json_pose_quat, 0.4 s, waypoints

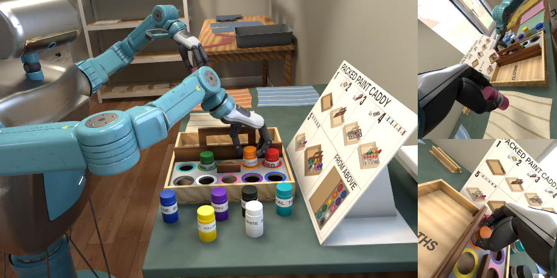R 648 72 86, 1 12 -99, 99 14 2, 29, tips 16 24 125, 21 67 125, 4 68 126. L 457 382 211, 20 -8 -98, -79 58 -20, 30, tips 15 -23 124, 21 -67 126, 4 -68 125. Base. Camera 719 -767 518, -19 89 -42, 98 17 -7
{"right": {"position": [0.648, 0.072, 0.086], "rotation": [0.036, -0.656, -0.753, -0.046], "gripper": 0.029, "thumb": [0.016, 0.024, 0.125], "index": [0.021, 0.067, 0.125], "middle": [0.004, 0.068, 0.126]}, "left": {"position": [0.457, 0.382, 0.211], "rotation": [0.070, -0.449, 0.887, -0.079], "gripper": 0.030, "thumb": [0.015, -0.023, 0.124], "index": [0.021, -0.067, 0.126], "middle": [0.004, -0.068, 0.125]}, "base": [0.000, 0.000, 0.000]}

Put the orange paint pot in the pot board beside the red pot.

{"right": {"position": [0.648, 0.072, 0.077], "gripper": 0.014, "thumb": [0.016, 0.040, 0.121], "index": [0.020, 0.058, 0.123], "middle": [0.005, 0.061, 0.123]}, "left": {"position": [0.456, 0.382, 0.212], "gripper": 0.015, "thumb": [0.016, -0.039, 0.120], "index": [0.021, -0.057, 0.122], "middle": [0.005, -0.064, 0.124]}}
